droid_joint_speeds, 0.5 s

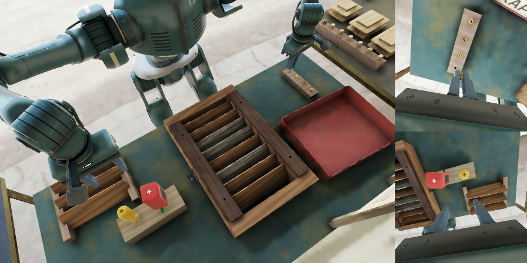R joints 134 59 -118 93 -68 100 -149, 445 -354 276, 0 0 -100, -1 -100 0, 56. L joints 91 92 -97 131 -94 85 -135, 302 365 74, 0 0 -100, 9 -100 0, 8. Torso joints 336. Base. Camera 708 -236 743, -46 19 -87, 51 86 -8

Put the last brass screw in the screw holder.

[0.00, 0.00, 0.00, 0.00, 0.00, 0.00, 0.00, 0.49, -0.02, 0.03, -0.01, -0.01, -0.02, -0.02, -0.04, 1.00, 0.000, 0.000, 0.000, 0.000]
